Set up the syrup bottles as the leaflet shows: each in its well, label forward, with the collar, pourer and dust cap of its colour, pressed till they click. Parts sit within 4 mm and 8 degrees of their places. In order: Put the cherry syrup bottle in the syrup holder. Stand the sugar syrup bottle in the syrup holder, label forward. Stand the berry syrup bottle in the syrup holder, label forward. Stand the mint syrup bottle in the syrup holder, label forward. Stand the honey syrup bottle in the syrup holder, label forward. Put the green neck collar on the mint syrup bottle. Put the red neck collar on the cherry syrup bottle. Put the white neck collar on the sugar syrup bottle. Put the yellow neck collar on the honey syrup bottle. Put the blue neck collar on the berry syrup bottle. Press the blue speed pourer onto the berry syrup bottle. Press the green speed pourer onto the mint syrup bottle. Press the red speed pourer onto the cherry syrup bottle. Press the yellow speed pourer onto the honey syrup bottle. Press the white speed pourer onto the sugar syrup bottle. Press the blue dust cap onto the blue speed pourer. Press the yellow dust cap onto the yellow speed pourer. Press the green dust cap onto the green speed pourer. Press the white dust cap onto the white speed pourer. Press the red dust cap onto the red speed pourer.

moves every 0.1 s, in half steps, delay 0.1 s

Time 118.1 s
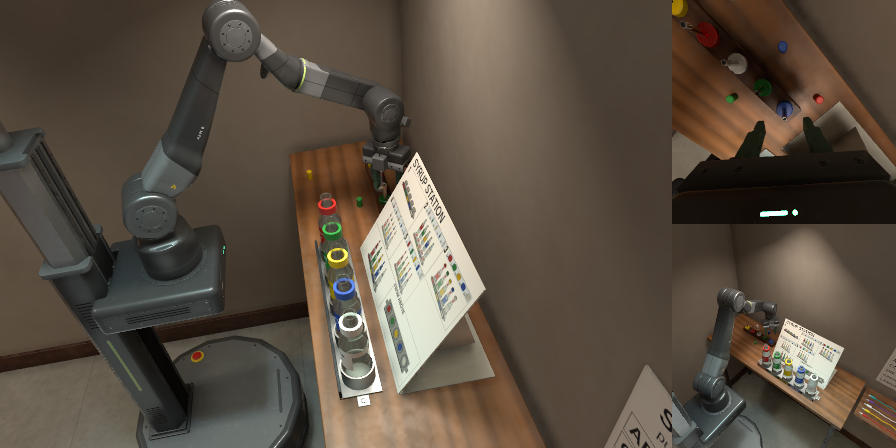C540 R511699511500600500585500447054e439582501

R499498499
R497498500
hold
hold
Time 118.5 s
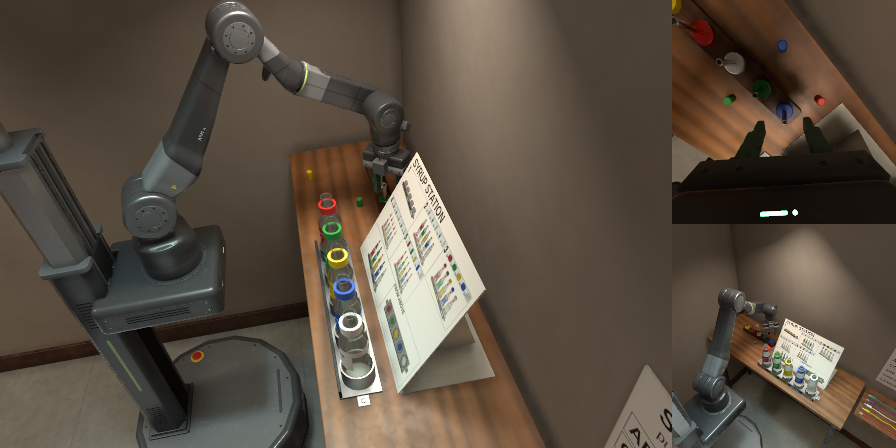C540 R511699511500600500585500447054e439582501

R499498499
R499498496
hold
hold
hold
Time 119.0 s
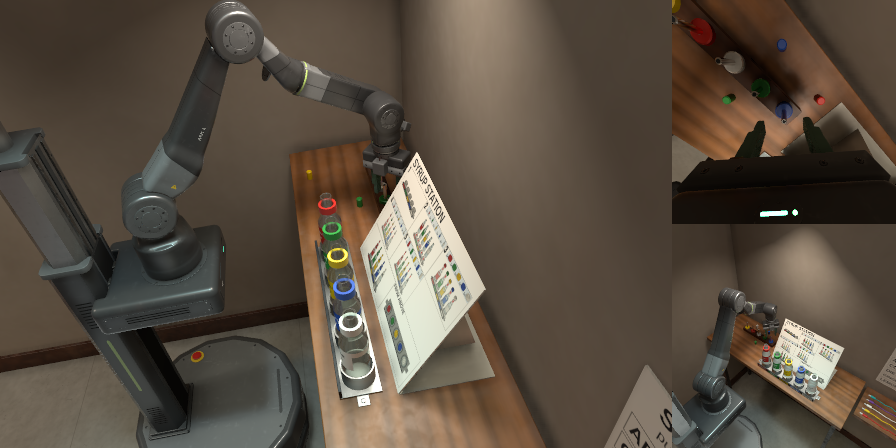C540 R511699511500600500585500447054e439582501

R497520500
R497542500
R497558500
R500558500
R499550499
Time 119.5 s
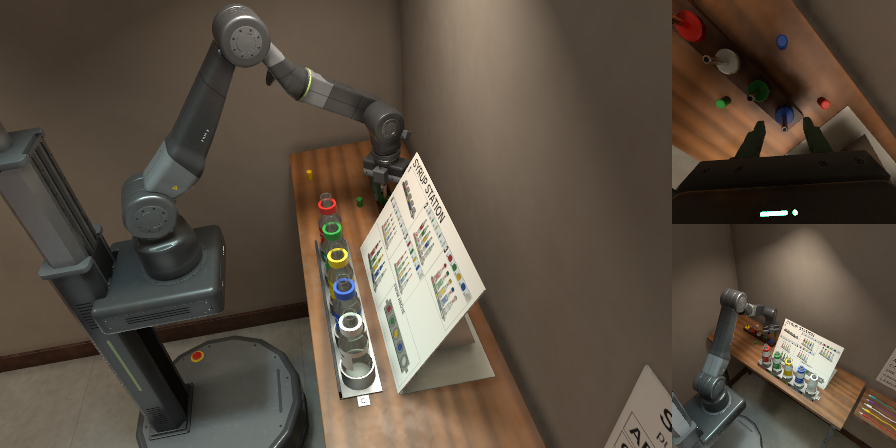C540 R511710511500600500585500447054e444587503

R499536499
R496518498
R497504500
hold
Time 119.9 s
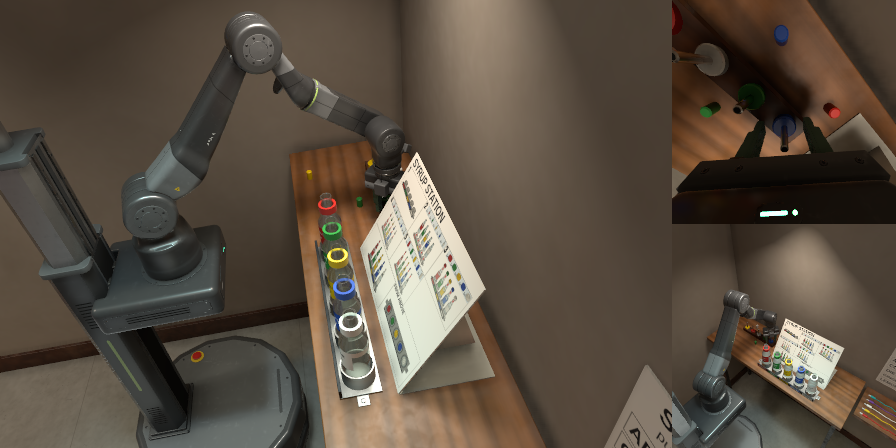C540 R511715511500600500585500447054e446590504

R499498499500500500460
R499498499500500500460
R499498499500500500460
R499498499500500500460
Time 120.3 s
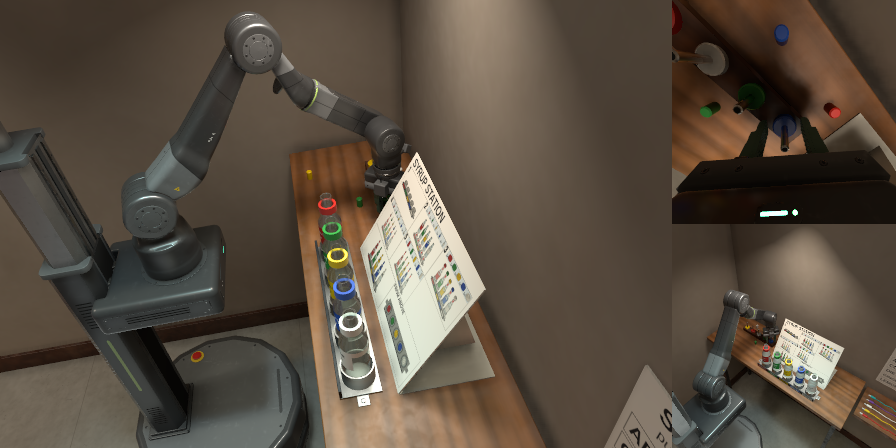C540 R511715511500600500585500447033e446590504

R499498499500500500490
R499498499500500500490
R497500500500500500490
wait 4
R499468499
R499436499
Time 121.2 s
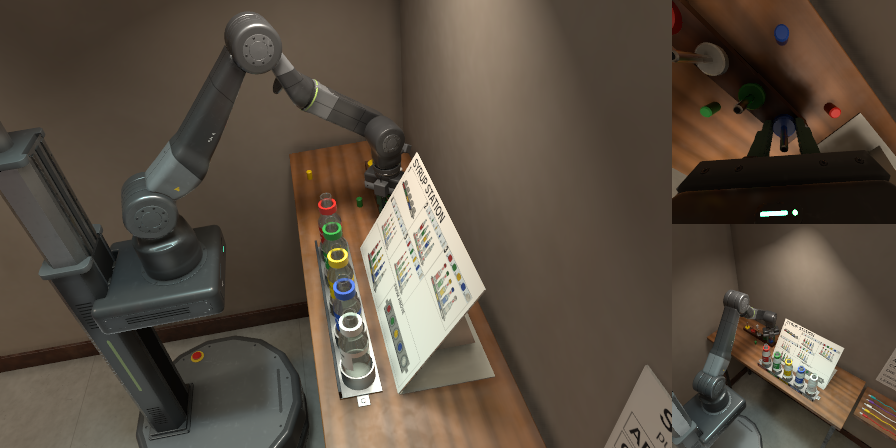C540 R511715511500600500585500447032e445589504

R499408499
R497398500
R499392499
R499392496
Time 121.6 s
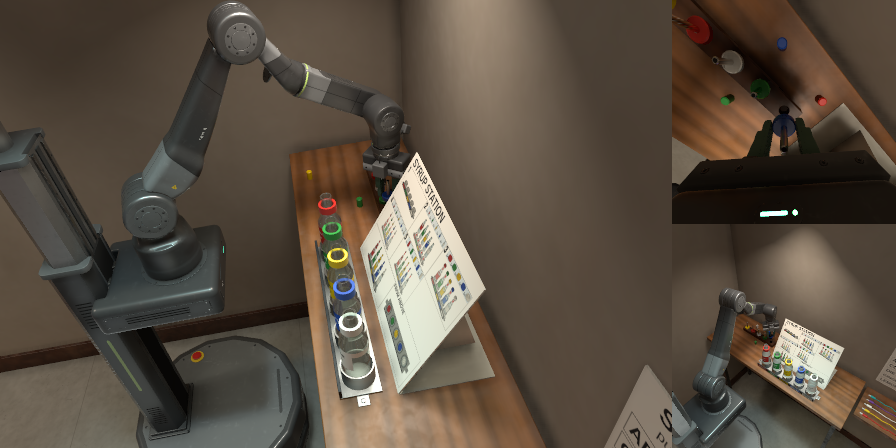C540 R511692511500600500585500447032e436580500

R495394486
R490398471
R482410448
R477426428
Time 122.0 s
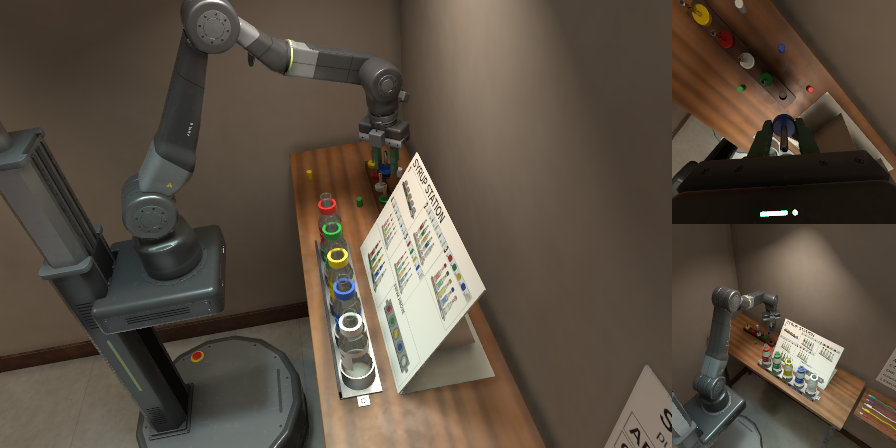C540 R509671505500600500585500447032e426572494

R472448414
R471466404
R469482398
R467492397
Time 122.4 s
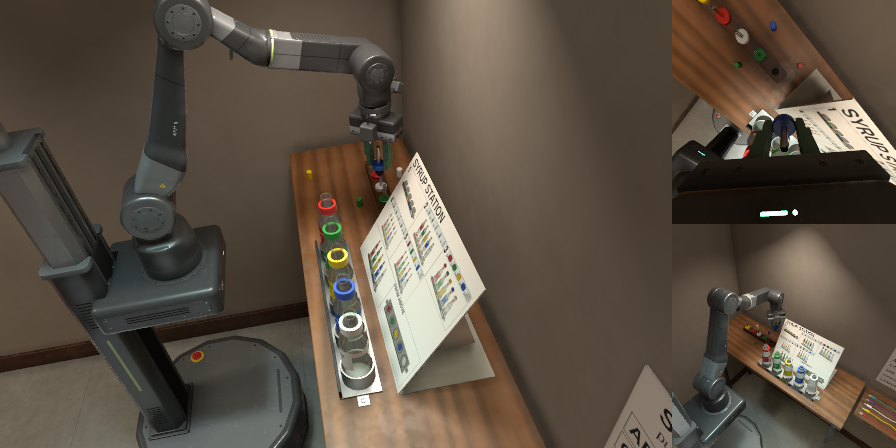C540 R503663485500600500585500447032e418567485

R467496397
R467494397
R467494397
R467496397
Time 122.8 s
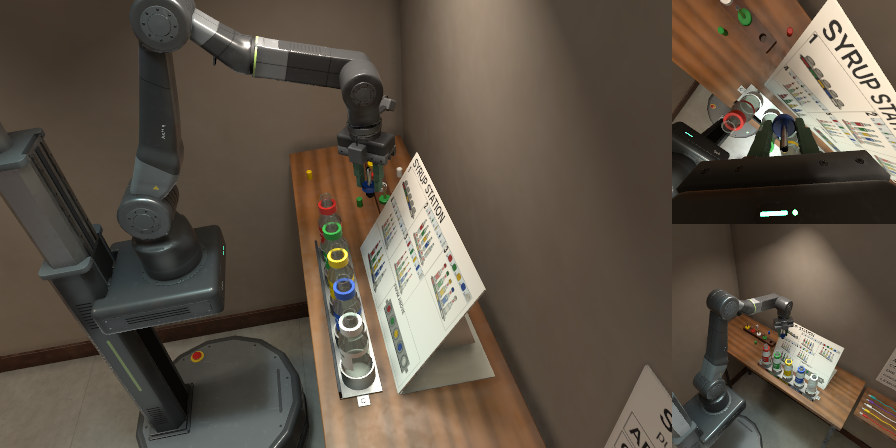C540 R497662463500600500585500447032e414564477

R467496397
R467494397
R467496397
R466496398
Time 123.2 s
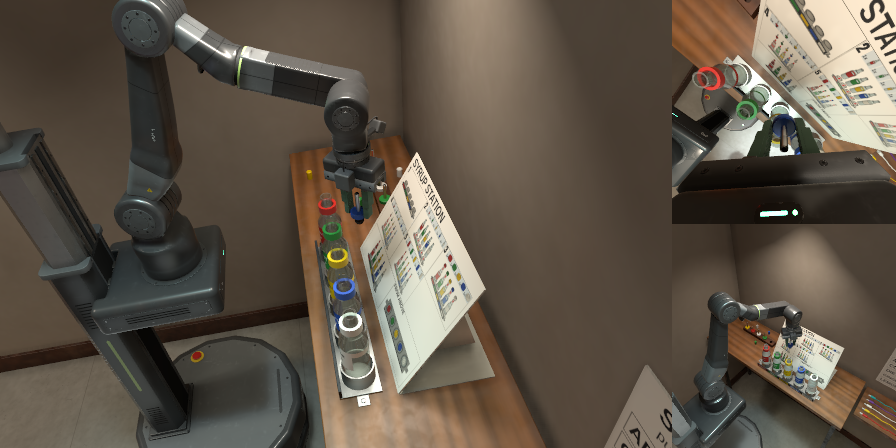C540 R490661441500600501585500447032e411564470

R466500398
R469504401
R475512420
R483516443
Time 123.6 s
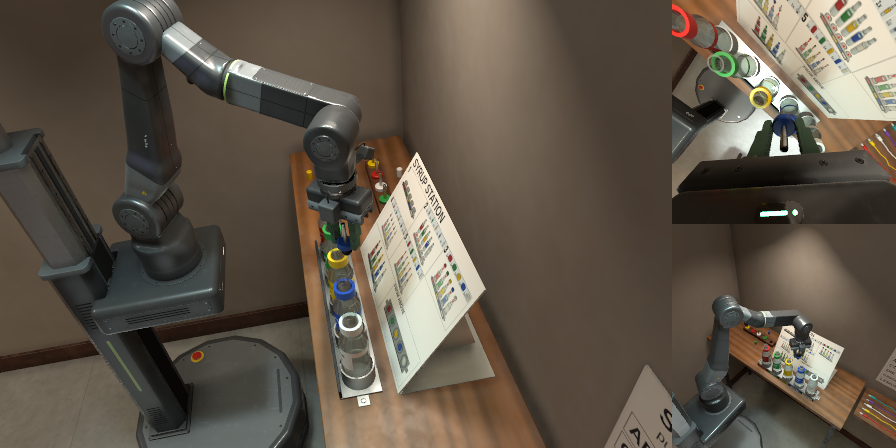C540 R484663420500600501585501447032e412565463

R490510471
R495502491
hold
hold
